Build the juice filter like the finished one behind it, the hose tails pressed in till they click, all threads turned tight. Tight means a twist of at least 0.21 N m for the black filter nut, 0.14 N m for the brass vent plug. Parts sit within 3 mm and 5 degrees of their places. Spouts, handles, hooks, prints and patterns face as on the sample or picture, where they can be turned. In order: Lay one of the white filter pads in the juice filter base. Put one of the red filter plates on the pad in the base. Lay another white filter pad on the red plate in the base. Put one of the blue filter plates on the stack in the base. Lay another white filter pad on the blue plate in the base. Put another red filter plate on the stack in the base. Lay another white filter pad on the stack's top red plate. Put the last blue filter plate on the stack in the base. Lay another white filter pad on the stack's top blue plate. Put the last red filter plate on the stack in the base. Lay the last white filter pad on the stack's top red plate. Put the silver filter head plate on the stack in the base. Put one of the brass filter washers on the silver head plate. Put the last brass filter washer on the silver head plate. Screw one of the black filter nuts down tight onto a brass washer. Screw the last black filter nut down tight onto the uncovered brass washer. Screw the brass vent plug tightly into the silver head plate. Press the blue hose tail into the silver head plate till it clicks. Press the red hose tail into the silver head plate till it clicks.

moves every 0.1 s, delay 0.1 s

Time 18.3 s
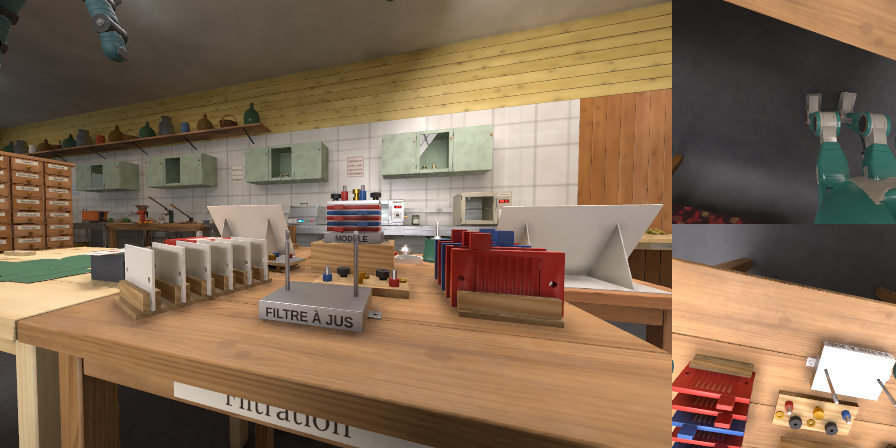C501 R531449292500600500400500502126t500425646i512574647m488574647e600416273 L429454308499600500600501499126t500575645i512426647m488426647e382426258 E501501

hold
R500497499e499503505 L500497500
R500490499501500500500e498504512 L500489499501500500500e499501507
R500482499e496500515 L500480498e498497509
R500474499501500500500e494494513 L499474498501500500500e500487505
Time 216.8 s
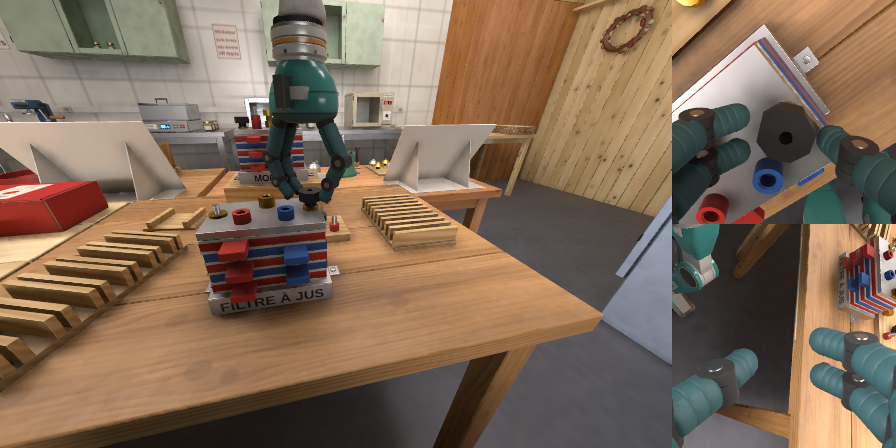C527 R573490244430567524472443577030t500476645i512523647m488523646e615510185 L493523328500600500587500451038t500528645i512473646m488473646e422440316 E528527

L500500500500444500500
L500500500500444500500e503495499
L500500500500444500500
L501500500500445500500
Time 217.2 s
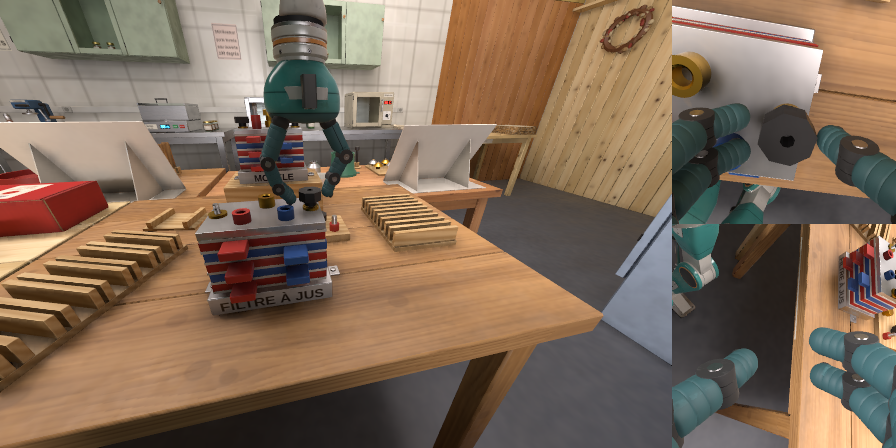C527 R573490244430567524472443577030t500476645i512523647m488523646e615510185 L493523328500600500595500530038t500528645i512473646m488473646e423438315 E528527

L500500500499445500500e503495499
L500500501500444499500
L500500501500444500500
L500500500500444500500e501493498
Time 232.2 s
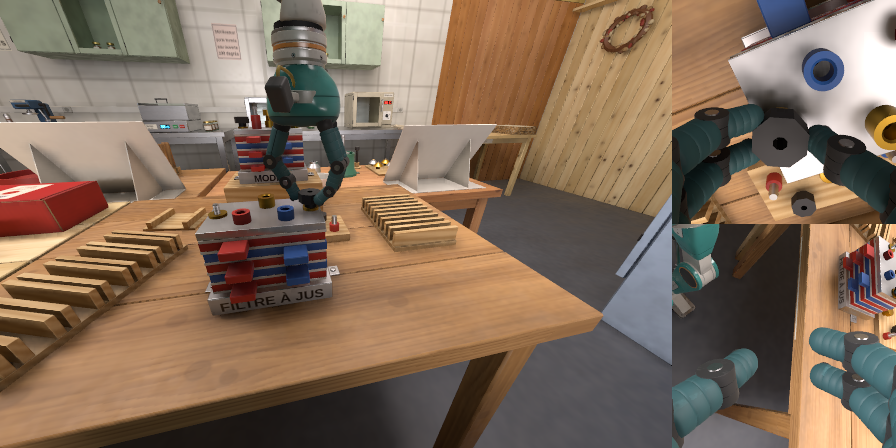C527 R573490244430567524472443577030t500476645i512523647m488523646e615510185 L493524328500600500404500527023t500520645i512481646m488480647e427431314 E528527

L501499500500548500500
L501499500500552500500
L501499499500553500500e498504501
L501499499500553500500t500478491
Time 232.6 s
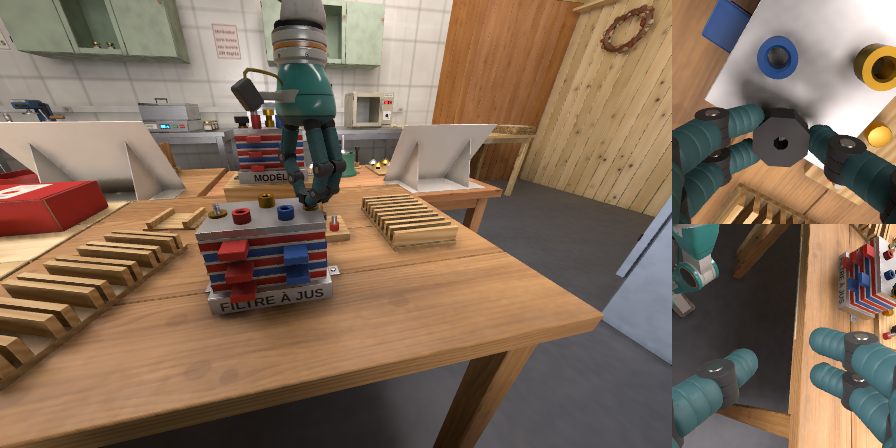C527 R573490244430567524472443577030t500476645i512523647m488523646e615510185 L493523329500600500440500580023t500521645i512481646m488480647e425433314 E528527

L501499499500553500500t500476489i500517493m500520492
L500500498500554500500t500473488i500519493m500521492e498504501
L500499498501553500500t500473487i500519492m500522491
L500499498500553500500
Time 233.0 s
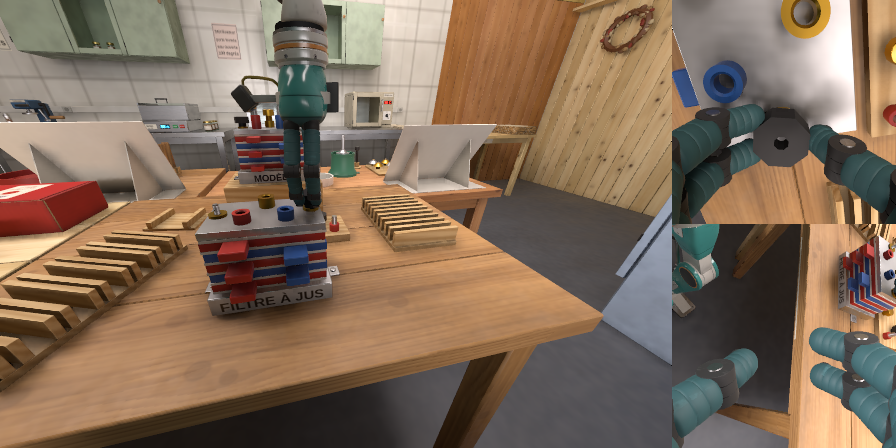C527 R573490244430567524472443577030t500476645i512523647m488523646e615510185 L493524329500600500513500599023t500521645i512481646m488480647e425436315 E528527

L500499498500553500500t500474488i500518493m500521492
L499499498500553500500e498502500
L499499498500553500500
L499499498500553501500
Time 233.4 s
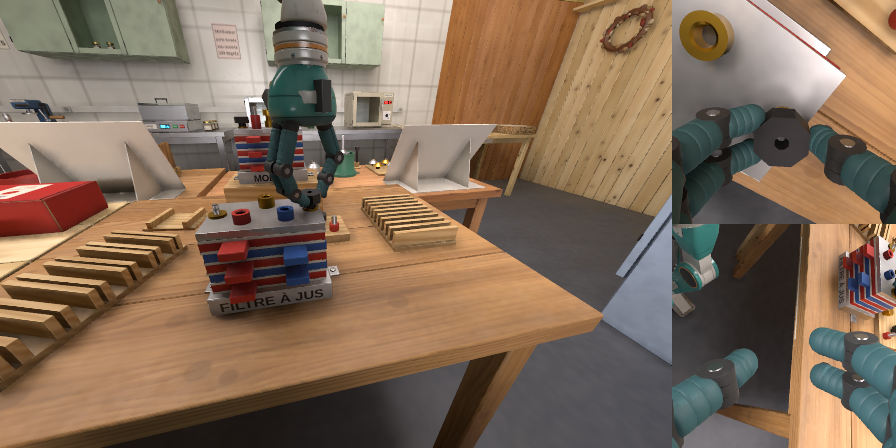C527 R573490244430567524472443577030t500476645i512523647m488523646e615510185 L493524329500600500579500561023t500521645i512481646m488481647e424438315 E528527

L498499498500553501500
L498500498500553500500e497502500
L497499498500552500500
L497499498500549500500
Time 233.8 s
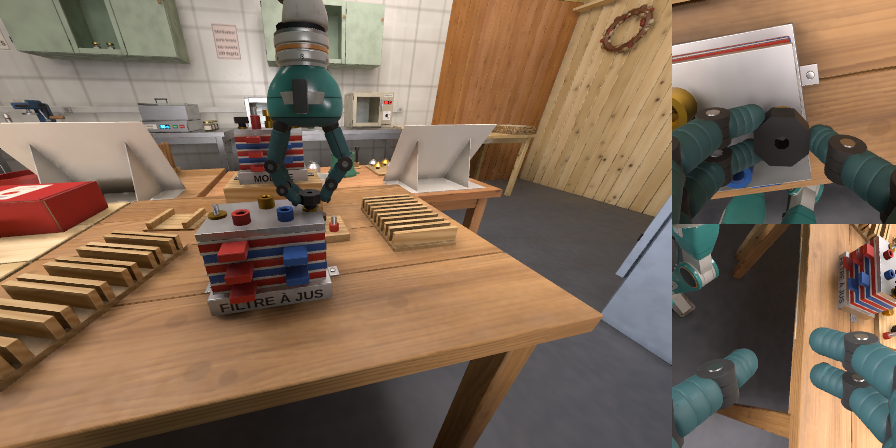C527 R573490244430567524472443577030t500476645i512523647m488523646e615510185 L493524328500600500600500498023t500521645i512481646m488481647e423439316 E528527

L497499499500544500500
L497499499500537501500
L497499499501533501500t500475488i500518493m500519492e499499500
L497500500500530500500
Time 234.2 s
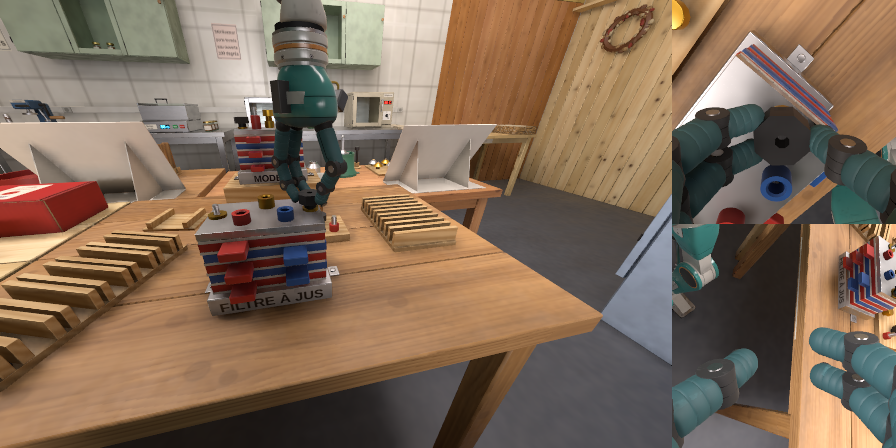C527 R573490244430567524472443577030t500476645i512523647m488523646e615510185 L493524328501600500577499436023t500521645i512481646m488481646e422441316 E528527

L498499500500528500500t500475489m500517493
L499499501500529500500i500520493
L499499501500528500500t500475488i500520492
L499499501500521500500
